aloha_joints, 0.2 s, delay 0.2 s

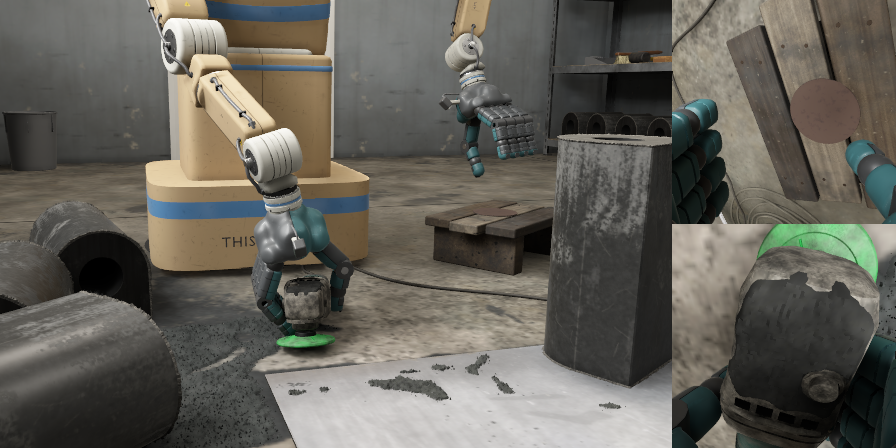R joints 65 -2 29 16 -65 107, 613 -4 43, -10 24 -97, -10 -97 -23, 61, tips 0 -46 180, 43 41 184, 14 41 184, -14 41 184, -43 41 184. L joints -50 79 124 -17 -30 102, 239 543 244, 38 18 -91, -88 -22 -41, 113, tips 0 71 180, 43 -68 183, 14 -68 183, -14 -68 183, -43 -68 183. Torso joints 14. Camera 1699 -267 408, -94 27 -20, 27 96 1
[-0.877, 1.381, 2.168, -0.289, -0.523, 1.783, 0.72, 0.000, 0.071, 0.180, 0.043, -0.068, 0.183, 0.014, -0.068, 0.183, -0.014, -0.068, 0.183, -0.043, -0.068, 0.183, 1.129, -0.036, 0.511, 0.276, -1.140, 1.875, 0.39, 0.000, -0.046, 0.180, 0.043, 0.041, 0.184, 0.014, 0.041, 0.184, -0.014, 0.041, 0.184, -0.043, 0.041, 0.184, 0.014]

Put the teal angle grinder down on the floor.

[-0.875, 1.379, 2.167, -0.285, -0.522, 1.778, 0.72, 0.000, 0.071, 0.180, 0.043, -0.068, 0.183, 0.014, -0.068, 0.183, -0.014, -0.068, 0.183, -0.043, -0.068, 0.183, 1.103, -0.032, 0.570, 0.267, -1.173, 1.878, 0.43, 0.000, -0.048, 0.180, 0.043, 0.044, 0.184, 0.014, 0.044, 0.184, -0.014, 0.044, 0.184, -0.043, 0.044, 0.184, 0.014]
